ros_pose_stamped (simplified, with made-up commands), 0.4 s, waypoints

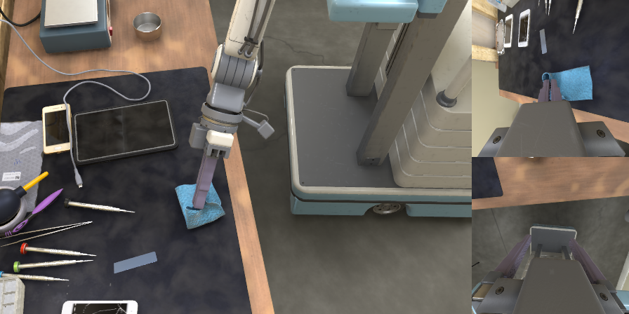R 537 60 945, 0 0 -100, 0 -100 0, 80. L 613 627 814, 24 61 -76, 23 -79 -57, 3. Camera 562 1022 1569, -2 -54 -84, -100 -1 2
right_pose: {position: {x: 0.5372, y: 0.0602, z: 0.9446}, orientation: {x: 1.000, y: 0.000, z: 0.000, w: 0.000}}
right_gripper: {position: 0.0800}
left_pose: {position: {x: 0.6129, y: 0.6267, z: 0.8137}, orientation: {x: -0.934, y: -0.071, z: -0.151, w: 0.315}}
left_gripper: {position: 0.0026}

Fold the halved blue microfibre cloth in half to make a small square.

right_pose: {position: {x: 0.5371, y: 0.0602, z: 0.9447}, orientation: {x: 1.000, y: 0.000, z: 0.000, w: 0.000}}
left_pose: {position: {x: 0.6181, y: 0.5919, z: 0.7987}, orientation: {x: -0.878, y: -0.041, z: -0.104, w: 0.466}}
left_gripper: {position: 0.0042}
